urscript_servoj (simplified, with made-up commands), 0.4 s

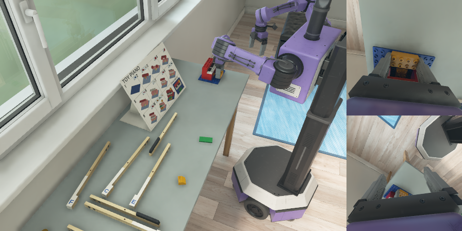R joints 111 65 76 134 -47 -106 40, 367 -196 901, 0 0 -100, -88 48 0, 94. L joints 97 3 62 74 -53 -78 103, 510 -38 758, 0 0 -100, -24 97 0, 62. Torso joints 659. Base. Camera -211 1339 1763, 47 -59 -66, -79 -61 -1
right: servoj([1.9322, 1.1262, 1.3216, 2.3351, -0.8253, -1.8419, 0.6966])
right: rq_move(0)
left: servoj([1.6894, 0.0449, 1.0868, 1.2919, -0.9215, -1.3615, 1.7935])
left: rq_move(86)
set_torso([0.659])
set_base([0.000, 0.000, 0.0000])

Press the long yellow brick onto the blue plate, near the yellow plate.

right: servoj([1.9280, 1.1230, 1.3208, 2.3264, -0.8271, -1.8403, 0.6900])
left: servoj([1.6561, 0.0300, 1.0690, 1.2602, -0.9400, -1.3344, 1.7713])
left: rq_move(113)
set_base([0.000, 0.000, 0.0003])
